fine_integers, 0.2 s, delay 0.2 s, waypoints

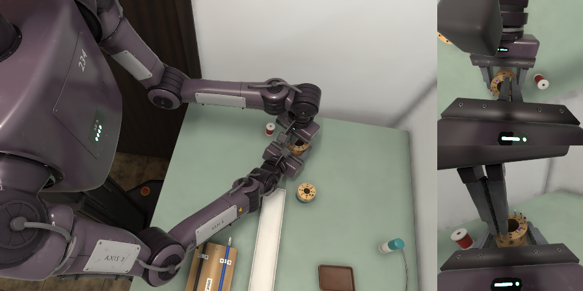R 584 148 33, 60 74 -30, 78 -63 0, 69. L 557 138 72, 1 0 -100, -75 66 0, 3. Base. Camera 380 -297 896, -5 45 -89, 100 2 -4
58403,14815,3273,-19794,-9437,-14434,6944,55745,13767,7191,-12833,28603,13,310,0,0,0

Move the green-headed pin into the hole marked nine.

58437,14818,3176,-19793,-9498,-14319,5953,55748,13757,6046,-13015,28524,37,11,38,25,13
